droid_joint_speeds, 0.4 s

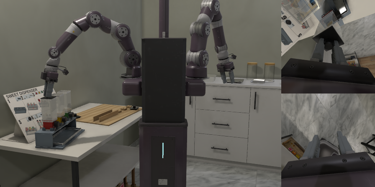R joints 40 7 18 132 -47 10 -130, 284 -416 289, 13 -27 -95, -71 -70 11, 48. L joints 114 20 33 82 -5 32 19, -135 606 280, -13 18 -98, -78 -63 -1, 24. Torso joints 787. Base. Camera -1736 3 592, 98 7 -19, 7 -100 -1

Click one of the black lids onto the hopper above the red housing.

[0.01, 0.03, -0.01, -0.01, 0.01, -0.01, -0.02, 0.49, 0.01, -0.10, -0.04, 0.04, 0.02, 0.10, -0.03, 0.88, 0.001, 0.000, 0.000, 0.000]
